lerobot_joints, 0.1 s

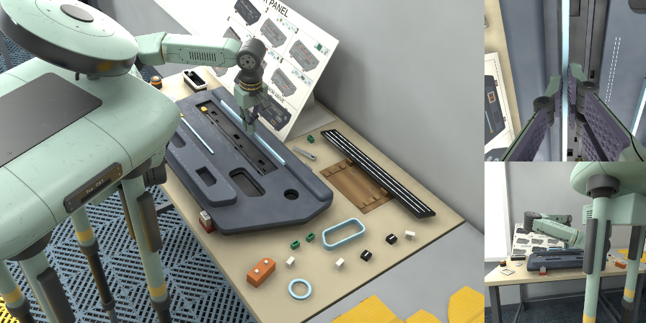R joints -57 106 74 122 69 94 41, 608 -48 939, 1 0 -100, -95 32 -1, 5. Torso joints 618. Base. Camera -319 -746 1903, 57 45 -69, 62 -79 0
{"j1.pos": -57.3, "j2.pos": 105.7, "j3.pos": 74.1, "j4.pos": 121.9, "j5.pos": 68.5, "j6.pos": 94.3, "j7.pos": 41.2, "grip.pos": 4, "t1.pos": 618.1, "forward.pos": 0.0, "left.pos": 0.0, "turn_left.pos": 0.0}

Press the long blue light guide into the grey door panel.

{"j1.pos": -64.0, "j2.pos": 103.8, "j3.pos": 73.4, "j4.pos": 124.7, "j5.pos": 69.1, "j6.pos": 95.4, "j7.pos": 45.2, "grip.pos": 0, "t1.pos": 618.1, "forward.pos": 0.0, "left.pos": 0.1, "turn_left.pos": 0.0}
